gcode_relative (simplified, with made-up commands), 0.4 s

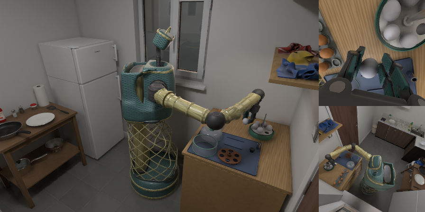R 806 -156 144, -8 9 -99, 58 -81 -12, 44. Base. Camera 319 -1563 956, -15 87 -47, 99 17 0

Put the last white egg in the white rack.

G91 G1 X50.6 Y-45.8 Z6.8 A0.9 B0.7 C-43.9 S39.9
